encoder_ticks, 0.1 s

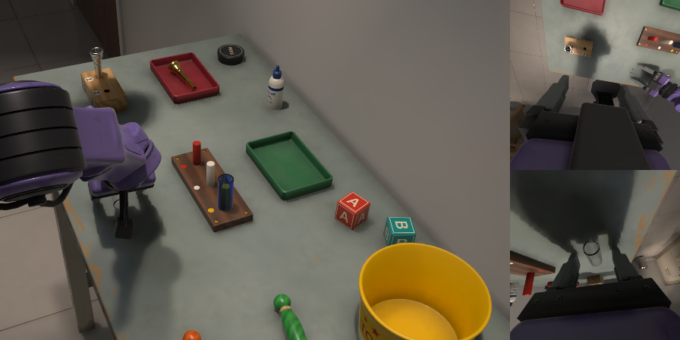R joints 104 16 43 91 -21 -21 -58, 505 27 21, 6 60 -80, -100 9 0, 60. L joints 152 5 5 85 15 -80 28, 552 247 288, 0 0 -100, 0 -100 0, 94. Torso joints 741. Camera 311 -795 762, 37 67 -64, 90 -44 5
3235,2236,2534,3088,1808,1806,1392,60,3775,2107,2104,3013,2221,1140,2362,94,741

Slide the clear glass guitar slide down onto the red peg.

3234,2236,2534,3088,1808,1806,1392,20,3775,2107,2104,3013,2221,1140,2362,94,741
